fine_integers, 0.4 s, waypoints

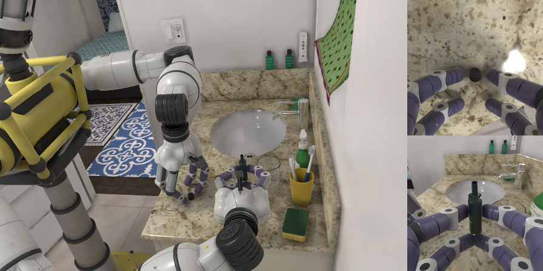R 807 -112 973, -5 97 -23, 100 5 1, 16, tips 29 -20 234, 29 22 234, -29 7 234, -29 -11 234. L 595 -89 902, -7 6 -100, -64 -77 0, 38, tips 29 31 235, 29 -32 234, -29 -32 235, -29 32 235. Camera 909 -918 1657, -21 82 -53, 98 16 -14
80694,-11184,97289,-13321,-14116,-10610,1602,2948,-1999,23374,2948,2163,23357,-2948,729,23381,-2948,-1132,23374,59476,-8860,90194,-29226,10603,1283,3780,2949,3150,23457,2948,-3190,23439,-2948,-3193,23483,-2948,3180,23483

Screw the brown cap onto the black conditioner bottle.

80675,-11132,97256,-13323,-14107,-10569,116,2948,624,22130,2948,-1686,21429,-2948,-3072,21154,-2948,2677,21236,59559,-8919,89960,-29218,10652,1238,3229,2947,2639,23451,2948,-2700,23435,-2948,-2593,23483,-2948,2580,23483
